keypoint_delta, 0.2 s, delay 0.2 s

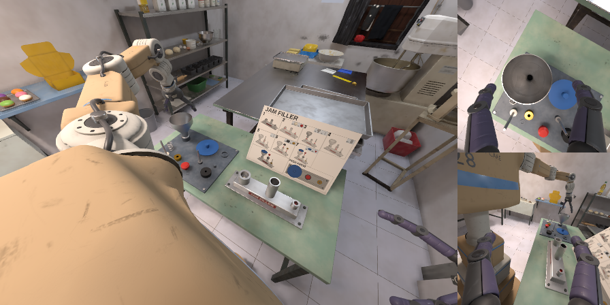R 310 341 58, -91 14 39, 36 -16 92, 126, tips 0 -74 146, 0 74 147. L -254 426 714, 2 93 36, 100 -1 -2, 126, tips 0 75 146, 0 -74 146. Base. Head 54 47. Camera 1438, 0 73 69, 100 0 0

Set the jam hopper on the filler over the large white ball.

R500500500500500500500500500 L490529514486502514487497485t500499501i500500500 B500500500
